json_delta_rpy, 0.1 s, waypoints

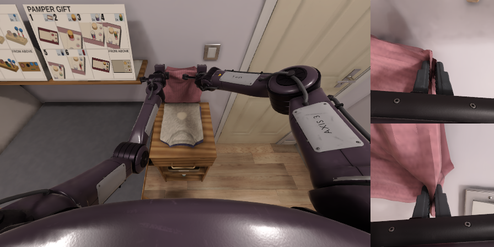R 834 -87 308, 93 -1 -37, 37 0 93, 7. L 837 132 308, 93 0 -37, 37 0 93, 9. Base. Head 0 54. Camera 132 0 768, 58 0 -82, 0 -100 0

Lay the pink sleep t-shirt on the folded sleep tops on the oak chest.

{"right": {"position": {"x": -3.4, "y": 0.2, "z": -2.4}, "rotation": {"roll": 0.2, "pitch": 0.8, "yaw": 0.1}, "grip": 0.06}, "left": {"position": {"x": -4.6, "y": 0.8, "z": -3.4}, "rotation": {"roll": -0.1, "pitch": -0.1, "yaw": 0.1}, "grip": 0.07}, "base": {"forward": 0.8, "left": -0.2, "turn_left": 0.0}, "head": {"pan": 0.9, "tilt": 0.7}}
